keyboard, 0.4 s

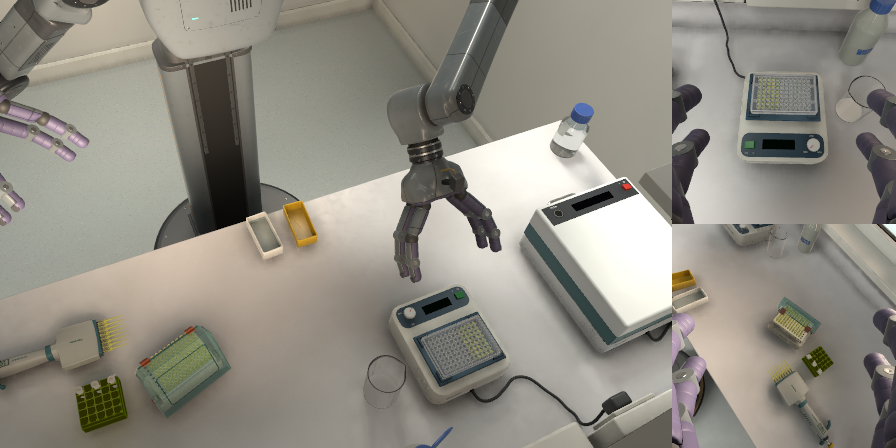R -412 737 591, 70 63 -34, -21 -27 -94, 151, tips 22 -87 176, 22 87 176, -22 87 176, -22 -87 176. L 257 891 564, 30 69 -67, -91 0 -41, 144, tips 22 82 176, 22 -81 176, -22 -82 176, -22 81 176. Camera 1123, 5 82 57, 100 -6 0

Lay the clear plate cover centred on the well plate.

L> a2 r3 w4
